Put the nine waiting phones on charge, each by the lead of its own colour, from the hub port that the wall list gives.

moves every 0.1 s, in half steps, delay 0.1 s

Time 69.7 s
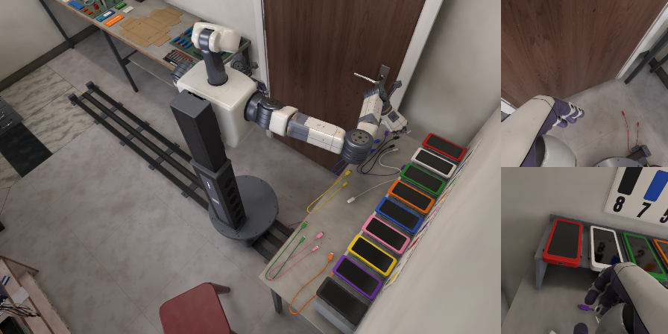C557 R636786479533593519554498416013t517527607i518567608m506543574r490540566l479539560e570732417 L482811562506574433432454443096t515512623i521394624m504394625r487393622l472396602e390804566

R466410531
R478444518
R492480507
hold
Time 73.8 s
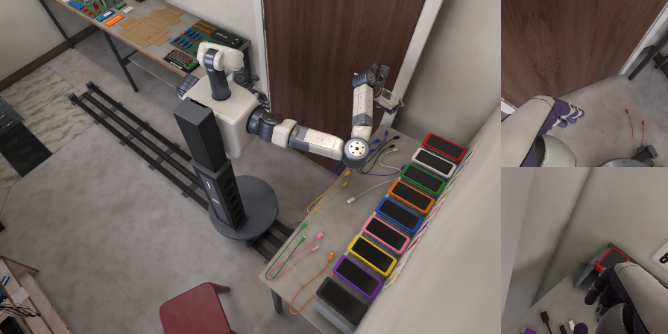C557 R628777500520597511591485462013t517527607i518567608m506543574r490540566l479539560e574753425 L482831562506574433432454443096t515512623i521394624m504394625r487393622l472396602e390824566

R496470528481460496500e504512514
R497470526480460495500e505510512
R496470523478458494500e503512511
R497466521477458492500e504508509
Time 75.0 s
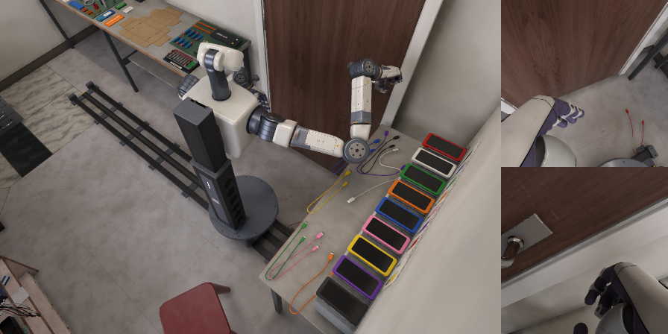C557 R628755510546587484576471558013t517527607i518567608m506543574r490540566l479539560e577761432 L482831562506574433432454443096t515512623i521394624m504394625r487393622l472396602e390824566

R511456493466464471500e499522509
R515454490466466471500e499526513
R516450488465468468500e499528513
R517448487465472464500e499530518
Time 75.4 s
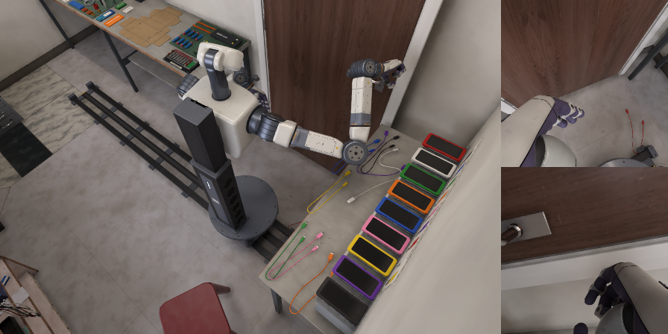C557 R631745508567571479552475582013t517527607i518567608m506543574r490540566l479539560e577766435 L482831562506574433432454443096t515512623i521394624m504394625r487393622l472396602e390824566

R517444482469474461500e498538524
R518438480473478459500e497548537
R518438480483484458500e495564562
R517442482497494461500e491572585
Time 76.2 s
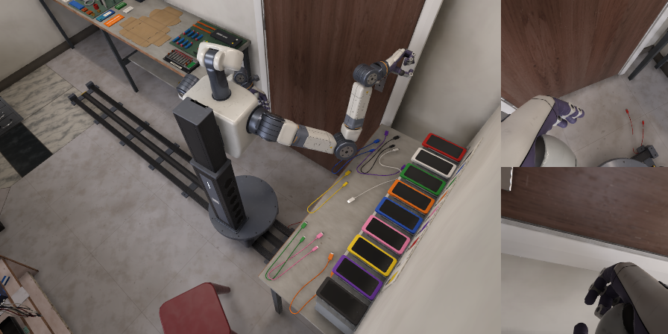C557 R639722501594529483526467591013t517527607i518567608m506543574r490540566l479539560e573788459 L482831562506574433432454443096t515512623i521394624m504394625r487393622l472396602e390824566

R511506472524516495500e461536616
R512510459524520498500e456520620
R509510436525524501500e455498626
R505508406529528503500e455476631
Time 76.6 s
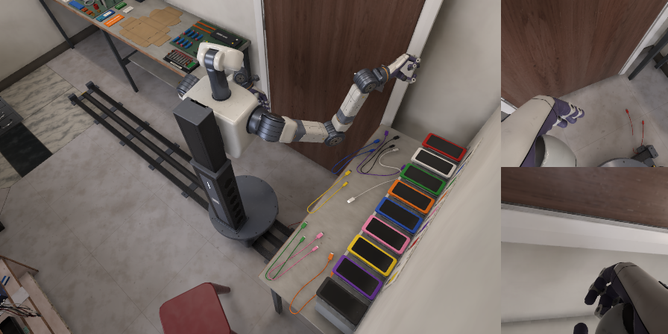C557 R642724494593530477535451580013t517527607i518567608m506543574r490540566l479539560e565795483 L482831562506574433432454443096t515512623i521394624m504394625r487393622l472396602e390824566

R503514382532532505500e460444629
R498526374530532508500e467418617
R492544382529530514500e473400604
R489562403526524519500e473392588
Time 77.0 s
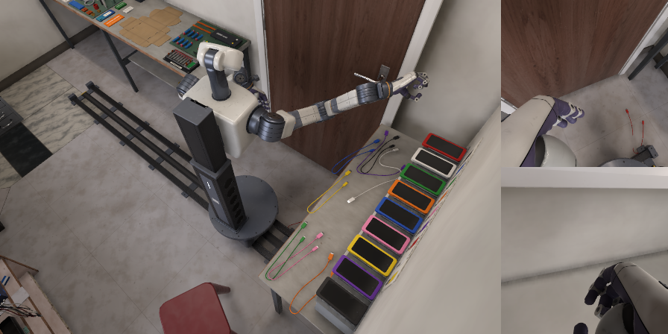C557 R642729470585540466553438559013t517527607i518567608m506543574r490540566l479539560e557785509 L482831562506574433432454443096t515512623i521394624m504394625r487393622l472396602e390824566

R485578434524516523500e472386574
R480590466520510525500e462382566
R479596497518504529500e460384553
R478594522518498529500e456380544
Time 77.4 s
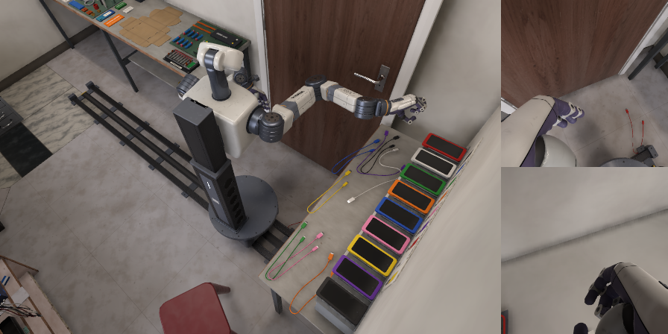C557 R638747458573559466568440543013t517527607i518567608m506543574r490540566l479539560e551763525 L482831562506574433432454443096t515512623i521394624m504394625r487393622l472396602e390824566

R480588539519498527500e454384531
R485572547521502524500e454384520
R493562544526510519500e460392505
R504546537532520516500e467390493
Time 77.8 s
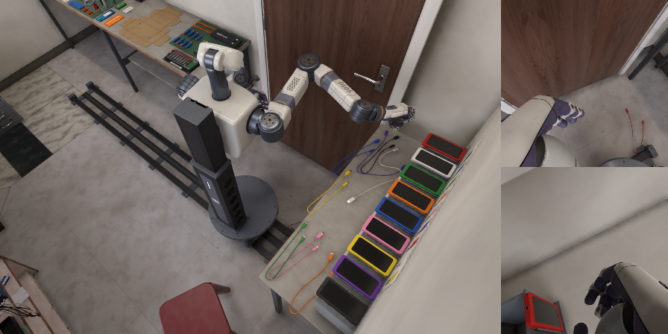C557 R634765466561575476578448535013t517527607i518567608m506543574r490540566l479539560e541739532 L482831562506574433432454443096t515512623i521394624m504394625r487393622l472396602e390824566

R513534521537530512500e479408484
R519520511537538508500e486420476
R520514502535542507500e492432474
R516510500535542504500e495438472
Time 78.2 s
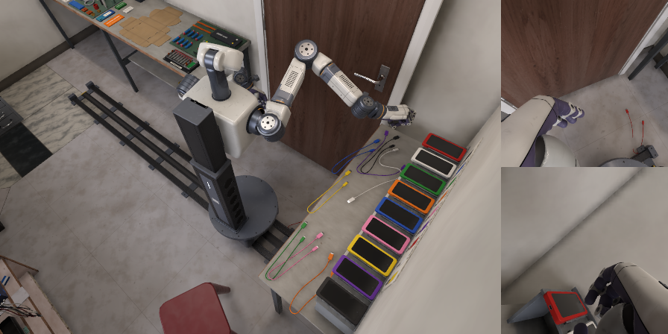C557 R637772471551585484586449503013t517527607i518567608m506543574r490540566l479539560e536720529 L482831562506574433432454443096t515512623i521394624m504394625r487393622l472396602e390824566

R513506498535542504500e498446471
R510506499533542503500e498452471
R506504501530540504500e495454472
R501502505530538504500
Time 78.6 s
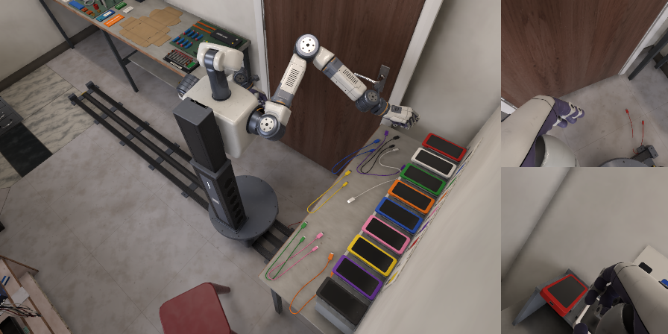C557 R639774471545589492582455465013t517527607i518567608m506543574r490540566l479539560e536708524 L482831562506574433432454443096t515512623i521394624m504394625r487393622l472396602e390824566

R499500509528536504500
R496498511526536503500
R494498515523534504500
R491496516523530504500
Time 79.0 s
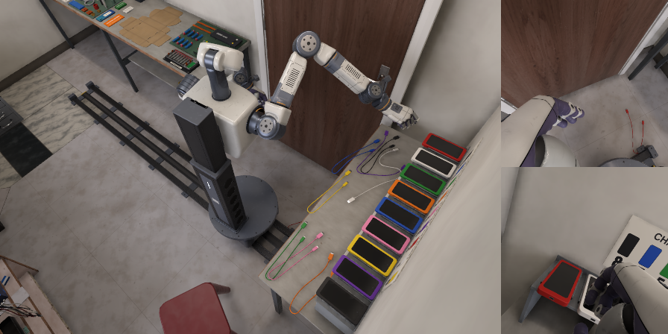C557 R638774474541591498570467437013t517527607i518567608m506543574r490540566l479539560e535700518 L482831562506574433432454443096t515512623i521394624m504394625r487393622l472396602e390824566

R490496517521528503500e495468472
R488494516520528505500e495470472
R490492517519526504500e494472474
R487492518516522504500e496476475
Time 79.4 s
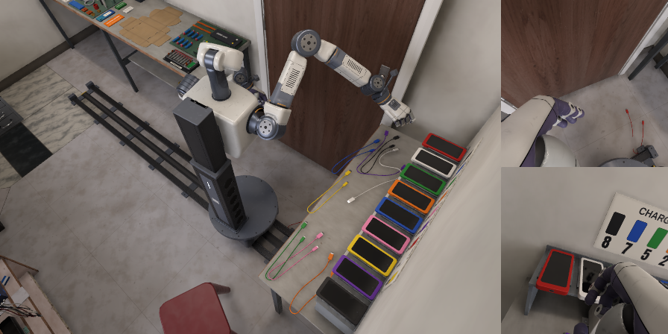C557 R636773478539592504556480419013t517527607i518567608m506543574r490540566l479539560e533694512 L482831562506574433432454443096t515512623i521394624m504394625r487393622l472396602e390824566

R487490518514520503500e495478476
R486490517513520505500
R487490515513518505500
R489490515511514504500e497484482
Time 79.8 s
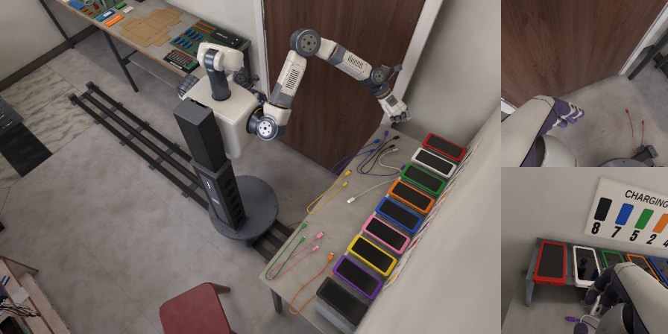C557 R633770482537592508542491410013t517527607i518567608m506543574r490540566l479539560e532688507 L482831562506574433432454443096t515512623i521394624m504394625r487393622l472396602e390824566

R489492512510512503500e497484482
R489492512508512502500e497486485
R490492510506510501500e498490487
R493494508505508503500
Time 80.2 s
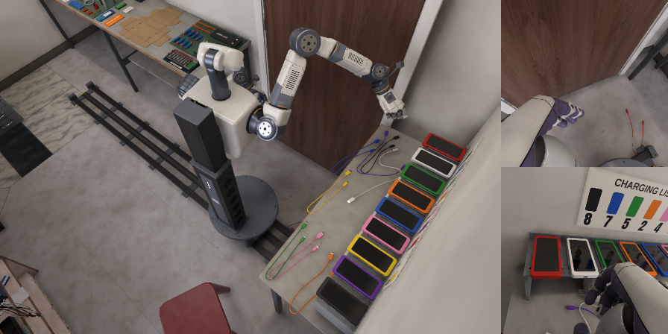C557 R631769484537592511535497406013t517527607i518567608m506543574r490540566l479539560e531686504 L482831562506574433432454443096t515512623i521394624m504394625r487393622l472396602e390824566

R494496506503506502500
R497496505503504502500
R498498503502502501500
hold
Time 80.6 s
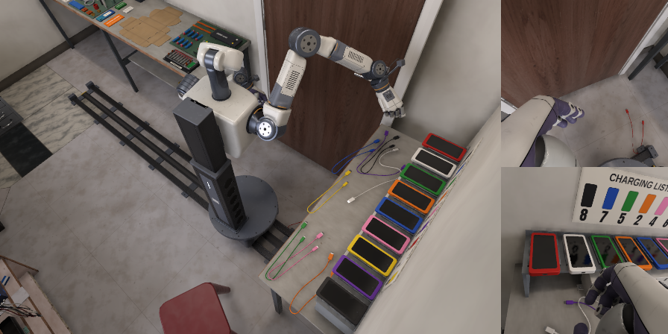C557 R630768485536593512531500405013t517527607i518567608m506543574r490540566l479539560e531685503 L482831562506574433432454443096t515512623i521394624m504394625r487393622l472396602e390824566

hold
hold
R506540497
R515580495
R520606493
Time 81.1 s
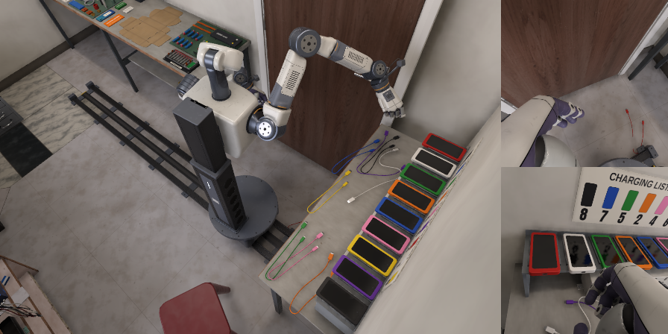C557 R630770485536593512531500405013t517527607i518567608m506543574r490540566l479539560e532686504 L481831562506574433432454443096t515512623i521394624m504394625r487393622l472396602e390824566

R523608492
R519608490
R518606492
R518610492
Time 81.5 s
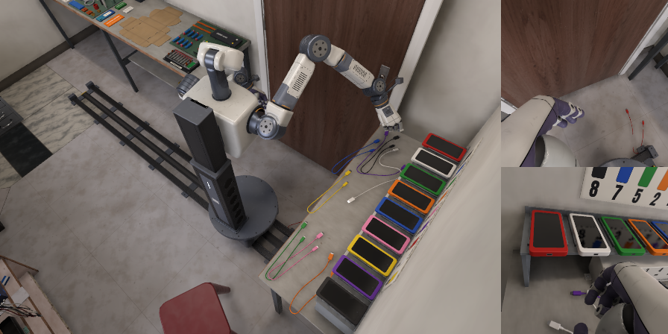C557 R634792483535593512531500405013t517527607i518567608m506543574r490540566l479539560e543699510 L482831562506574433432454443096t515512623i521394624m504394625r487393622l472396602e390824566

R520608493
R518594492
R513576494
R506544497
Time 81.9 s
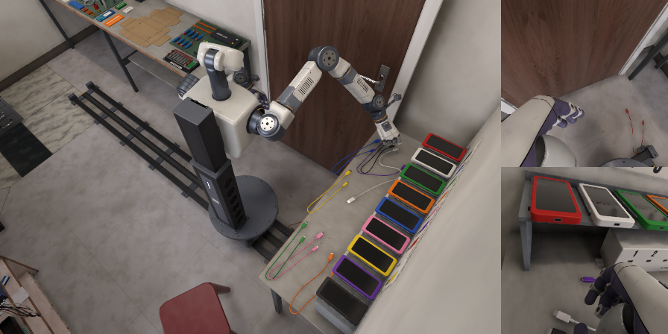C557 R638814482535593512531500405013t517527607i518567608m506543574r490540566l479539560e553716515 L482831562506574433432454443096t515512623i521394624m504394625r487393622l472396602e390824566

hold
R500500500
hold
R500500500
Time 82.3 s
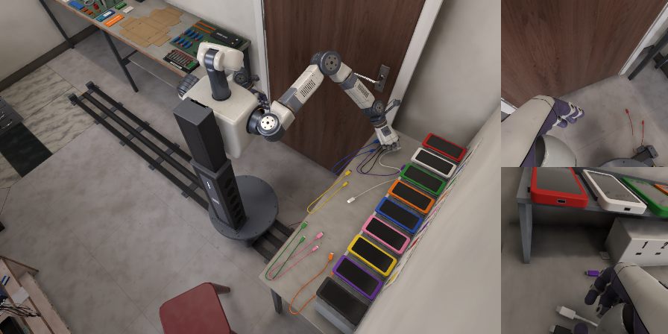C557 R639820482536593512531500405013t517527607i518567608m506543574r490540566l479539560e555721515 L482831562506574433432454443096t515512623i521394624m504394625r487393622l472396602e390824566

hold
hold
R501498503
hold
hold
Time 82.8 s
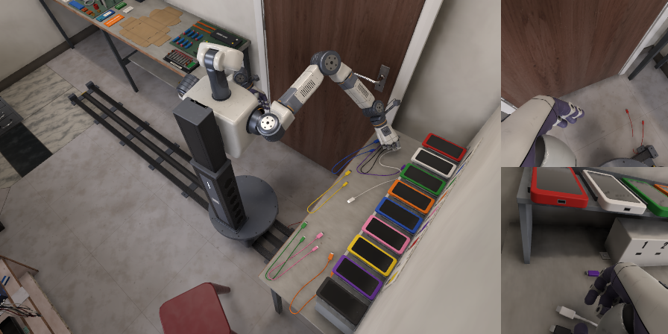C557 R639820482536593512531500405013t517527607i518567608m506543574r490540566l479539560e555721515 L482831562506574433432454443096t515512623i521394624m504394625r487393622l472396602e390824566

hold
R491534479i500499500
R486566464500498500500t500503499i500496499m500500499r500500498l500500499
R502570473t500500499i500499499m500501500r499500500l501500500
R525552496t500503499i500496499m500500499r500500499l500500499
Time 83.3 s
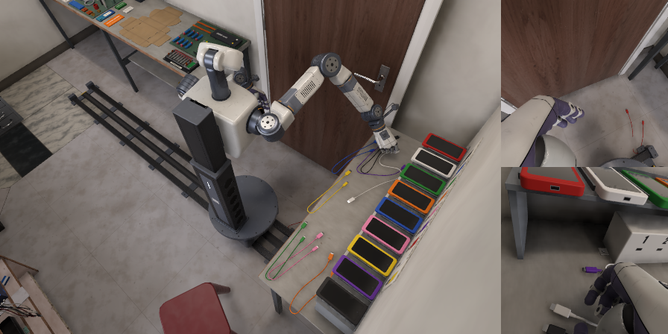C557 R638826478535593512532500405012t517528607i518565607m506543574r490540566l479539559e556726516 L481831562506574433432454443096t515512623i521394624m504394625r487393622l472396602e390824566

R534528508t500500501i500501501m500500501r500500501l500500501
R527512509t500500501
R518508505
Rt501498501
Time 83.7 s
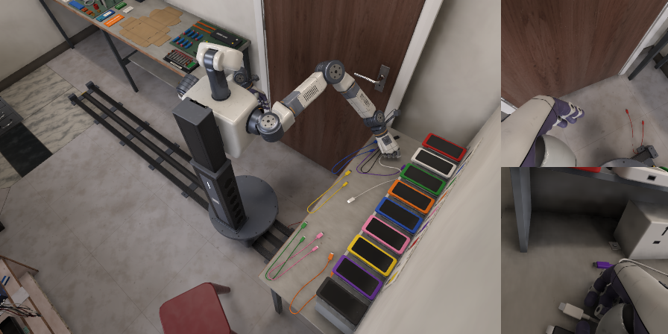C557 R643833478536593512532500405009t516530606i518565608m507543574r490540566l478539560e561733514 L481831562506574433432454443096t515512623i521394624m504394625r487393622l472396602e390824566

hold
Rt503498502
Rt503498502
R505500503
R507494504t504497502
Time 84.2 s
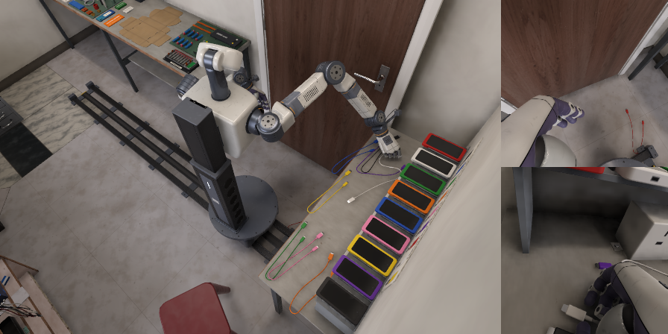C557 R643833478535593513532501405010t516529606i518565608m507543574r490540566l478539560e561732513 L481831562506574433432454443096t515512623i521394624m504394625r487393622l472396602e390824566

hold
R500498500t501500500
R497506498t499501499
R498512499t498502499
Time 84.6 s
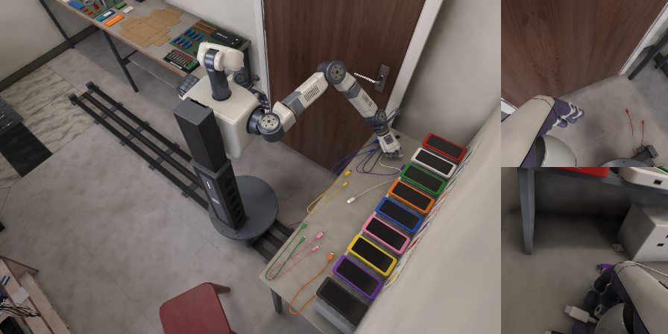C557 R644832479535593512532500405013t520527607i518565608m507543574r490540566l478539560e561732513 L482831562506574433432454443096t515512623i521394624m504394625r487393622l472396602e390824566

R500510500
Rt498501500
R501508498
Rt498500501
Rt498505501i500495500
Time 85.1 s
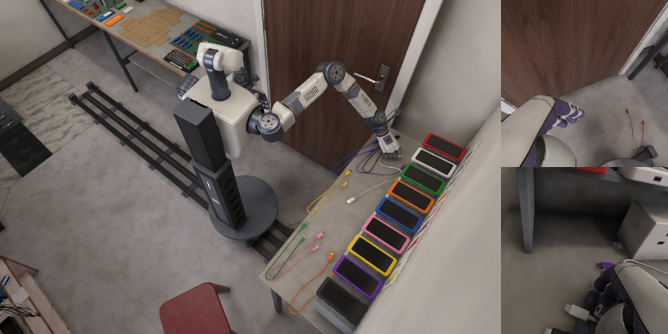C557 R644833479536593513532500405011t519528606i518565608m507543574r490540566l478539560e561733514 L481831562506574433432454443096t515512623i521394624m504394625r487393622l472396602e390824566

Rt499505500
Rt499505500i500495500
Ri501495500
Ri501495500
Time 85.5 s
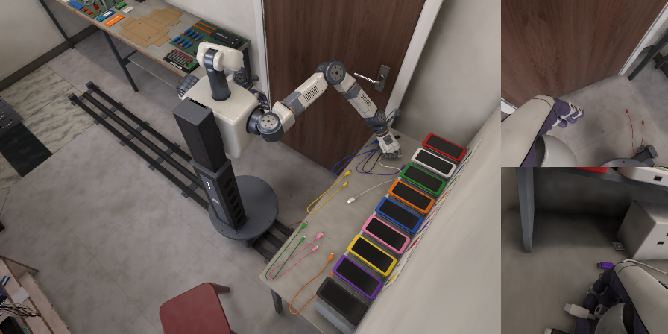C557 R644833479536593513532500405004t518533606i518560608m507543574r490540566l478539560e561733513 L481831562506574433432454443096t515512623i521394624m504394625r487393622l472396602e390824566

Rt499499501i500497500
Rt500500499i500498498m500500499r500500499l501500499
Rt500504497i501496497m500500497r500500497l501500497
Rt500507496i501494496
